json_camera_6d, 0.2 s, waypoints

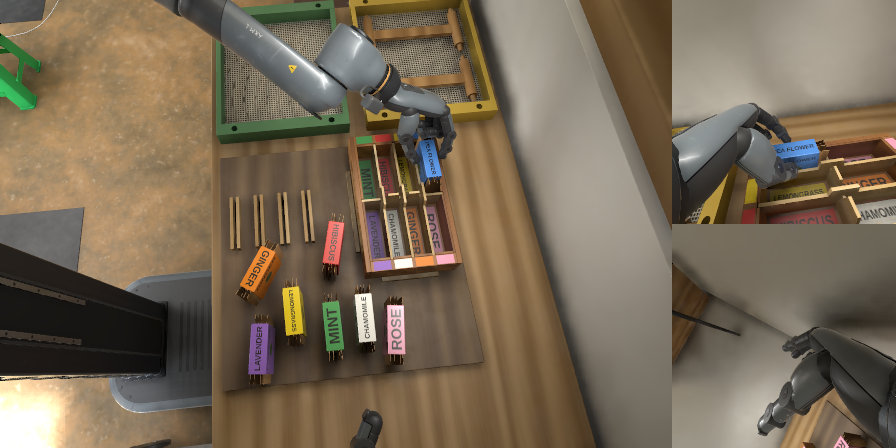R 69 208 336, 68 -70 24, 71 70 2, 96, tips 17 -13 122, 29 106 124, 6 107 125, -18 107 121. L 160 -125 717, 21 74 65, -95 30 -4, 17, tips 17 -24 123, 26 -70 125, 6 -44 67, -13 -41 59. Camera 722, 0 -34 -94
{"right": {"position": [0.069, 0.208, 0.336], "rotation": [0.185, -0.158, -0.970, 0.713, 0.701, 0.021], "gripper": 0.096, "thumb": [0.017, -0.013, 0.122], "index": [0.029, 0.106, 0.124], "middle": [0.006, 0.107, 0.125], "ring": [-0.018, 0.107, 0.121]}, "left": {"position": [0.160, -0.125, 0.717], "rotation": [0.224, 0.606, -0.763, -0.952, 0.302, -0.040], "gripper": 0.017, "thumb": [0.017, -0.024, 0.123], "index": [0.026, -0.070, 0.125], "middle": [0.006, -0.044, 0.067], "ring": [-0.013, -0.041, 0.059]}}

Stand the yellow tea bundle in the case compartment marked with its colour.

{"right": {"position": [0.069, 0.208, 0.336], "rotation": [0.184, -0.158, -0.970, 0.713, 0.701, 0.021], "gripper": 0.096, "thumb": [0.017, -0.013, 0.122], "index": [0.029, 0.106, 0.124], "middle": [0.006, 0.107, 0.125], "ring": [-0.018, 0.107, 0.121]}, "left": {"position": [0.154, -0.124, 0.699], "rotation": [0.224, 0.606, -0.763, -0.952, 0.302, -0.039], "gripper": 0.025, "thumb": [0.017, -0.018, 0.123], "index": [0.026, -0.075, 0.125], "middle": [0.006, -0.044, 0.073], "ring": [-0.013, -0.040, 0.065]}}
